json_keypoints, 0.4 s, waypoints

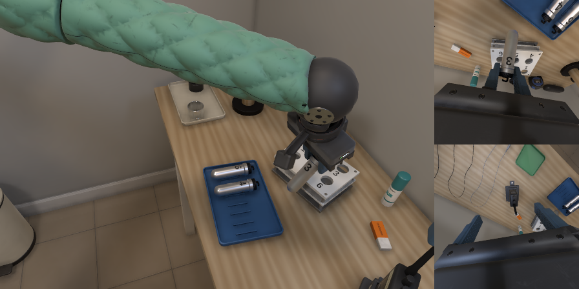R 606 -464 302, 0 0 -100, 0 100 0, 110. L 804 -266 146, 33 -9 -94, 54 84 10, 28. Camera 366 -277 585, 63 32 -71, 45 -89 0
{"right": {"points": [606.7, -464.1, 422.2, 606.4, -528.9, 302.0, 606.4, -398.9, 302.3]}, "left": {"points": [764.4, -255.0, 258.5, 816.7, -246.2, 148.2, 791.0, -286.2, 143.2]}}

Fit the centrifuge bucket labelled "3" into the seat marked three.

{"right": {"points": [606.4, -464.3, 422.0, 606.1, -529.0, 301.8, 606.0, -399.0, 302.1]}, "left": {"points": [776.0, -268.0, 264.2, 857.0, -288.7, 177.5, 848.8, -307.0, 176.6]}}
